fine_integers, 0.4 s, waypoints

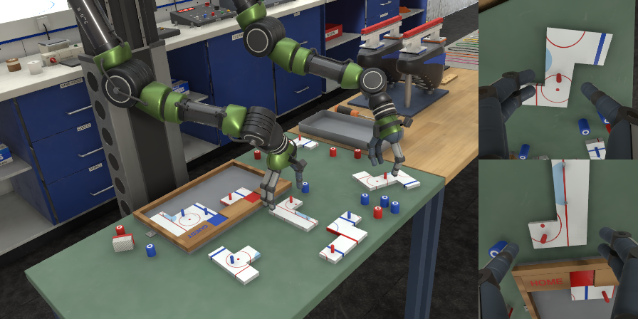R 472 60 49, 1 0 -100, -3 -100 -1, 103, tips 0 -61 146, 12 59 147, -12 60 147. L 611 339 52, 0 0 -100, 92 -40 0, 58, tips 0 38 145, 12 -37 146, -12 -37 146. Base. Camera 1170 -701 693, -67 59 -46, 70 71 -10
47188,6047,4898,-31360,542,-129,10328,0,-6090,14574,1152,5940,14696,-1152,5955,14682,61113,33935,5239,26261,17171,48,5824,0,3841,14517,1151,-3696,14613,-1151,-3691,14612,0,0,0

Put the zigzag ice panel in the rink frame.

47191,6062,4895,-31365,545,-123,10382,0,-6116,14569,1151,5976,14690,-1152,5990,14676,61260,33988,1814,26261,17167,44,5847,0,3878,14499,1152,-3732,14617,-1151,-3727,14616,-5,3,-3
